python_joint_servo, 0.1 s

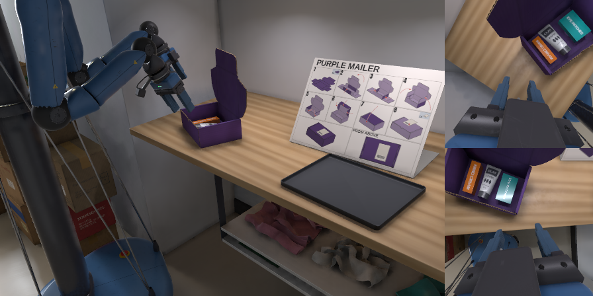R joints -21 -18 133 -7 -92 -10, 382 -125 168, 42 3 -91, 45 -87 17, 67. L joints 7 -5 123 13 -95 -53, 467 214 176, 40 -18 -90, -72 -66 -19, 40. Torso joints 781. Base. Camera 119 -1275 559, 29 86 -43, 93 -36 -9
right.servo_j([-0.371, -0.315, 2.328, -0.118, -1.599, -0.170])
right.gripper.move(0.067)
left.servo_j([0.121, -0.089, 2.151, 0.227, -1.666, -0.924])
left.gripper.move(0.040)
torso.move(0.781)
base.move(0.000, 0.000, 0.000)

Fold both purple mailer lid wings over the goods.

right.servo_j([-0.180, -0.237, 2.305, 0.045, -1.592, -0.537])
right.gripper.move(0.040)
left.servo_j([0.156, 0.000, 2.118, 0.357, -1.716, -1.123])
